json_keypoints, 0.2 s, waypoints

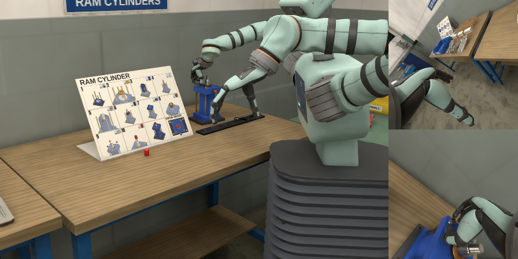R 486 -489 158, 0 0 -100, 55 -83 0, 12, tips 14 22 91, 14 56 91, 6 36 62. L 328 436 309, 0 0 -100, -94 -35 0, 81, tips 13 10 103, 18 -89 104, 3 -90 105. Base. Camera 346 1295 576, 8 -94 -33, -100 -9 1
{"right": {"points": [486.2, -489.5, 277.9, 477.1, -476.2, 158.0, 494.6, -502.7, 157.9], "thumb": [14.1, 22.1, 90.5], "index": [14.4, 56.4, 91.2], "middle": [5.6, 36.4, 61.6]}, "left": {"points": [327.8, 435.8, 428.5, 280.8, 418.5, 308.4, 375.2, 453.4, 308.6], "thumb": [12.7, 10.3, 103.3], "index": [17.8, -89.0, 104.3], "middle": [3.4, -89.5, 105.2]}, "base": [0.0, 0.0, 0.000]}

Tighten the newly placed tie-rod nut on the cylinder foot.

{"right": {"points": [485.0, -490.8, 277.6, 472.5, -481.0, 157.5, 498.6, -500.3, 157.6], "thumb": [14.1, 22.0, 90.5], "index": [14.4, 56.5, 91.2], "middle": [5.6, 36.4, 62.5]}, "left": {"points": [328.0, 435.8, 428.5, 280.9, 418.5, 308.5, 375.3, 453.4, 308.6]}}
